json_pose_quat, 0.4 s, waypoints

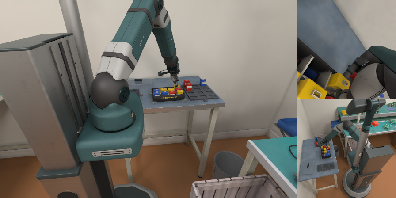R 403 512 56, 29 -7 -96, 21 98 -1, 14, tips 15 28 124, 15 70 125, 6 44 66. Base. Camera 147 -422 497, 5 87 -49, 100 -8 -3
{"arm": {"position": [0.403, 0.512, 0.056], "rotation": [0.148, 0.102, 0.983, -0.020], "gripper": 0.014, "thumb": [0.015, 0.028, 0.124], "index": [0.015, 0.070, 0.125], "middle": [0.006, 0.044, 0.066]}, "base": [0.000, 0.000, 0.000]}

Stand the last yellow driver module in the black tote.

{"arm": {"position": [0.400, 0.515, 0.059], "rotation": [0.132, 0.097, 0.985, -0.051], "gripper": 0.015, "index": [0.015, 0.069, 0.125]}}
